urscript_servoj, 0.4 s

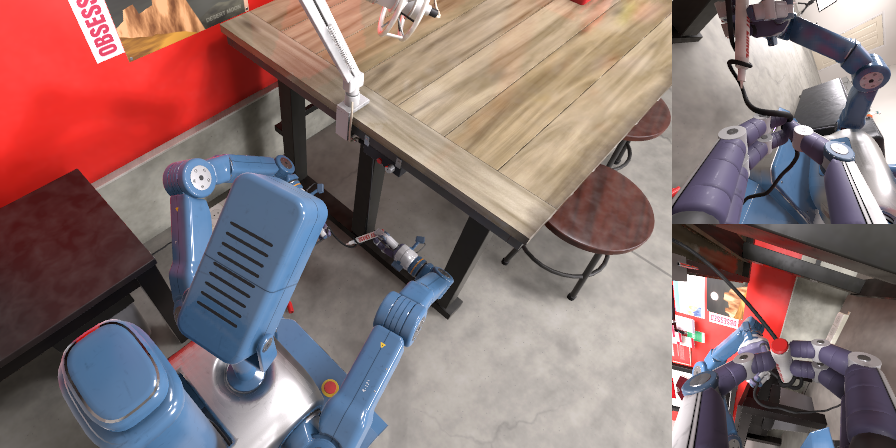R joints 116 -14 69 103 -88 28, 616 118 392, -3 100 3, 32 4 -95, 11, tips 0 -16 130, 12 12 130, -12 13 131. L joints 149 39 95 31 -80 29, 485 211 423, -10 -93 -34, -48 -26 84, 0, tips 0 7 146, 12 -5 147, -12 -2 145. Torso joints 15. Camera -26 -311 1491, 43 40 -81, 71 -70 3
servoj([2.0298, -0.2369, 1.1968, 1.7962, -1.5294, 0.4811]) # right
rq_move(233) # right
set_thumb([0.000, -0.016, 0.130]) # right
set_index([0.012, 0.012, 0.130]) # right
set_middle([-0.012, 0.013, 0.131]) # right
servoj([2.5969, 0.6800, 1.6557, 0.5428, -1.4022, 0.4975]) # left
rq_move(255) # left
set_thumb([0.000, 0.007, 0.146]) # left
set_index([0.012, -0.005, 0.147]) # left
set_middle([-0.012, -0.002, 0.145]) # left
set_torso([0.015])

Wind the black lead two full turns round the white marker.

servoj([2.0305, -0.2373, 1.1983, 1.7973, -1.5298, 0.4824]) # right
rq_move(255) # right
set_thumb([0.000, 0.005, 0.115]) # right
set_index([0.012, -0.004, 0.121]) # right
set_middle([-0.012, -0.007, 0.118]) # right
servoj([2.6304, 0.8226, 1.9060, 0.4753, -1.1478, 0.3433]) # left
set_thumb([0.000, -0.032, 0.115]) # left
set_index([0.012, 0.027, 0.126]) # left
set_middle([-0.012, 0.025, 0.126]) # left
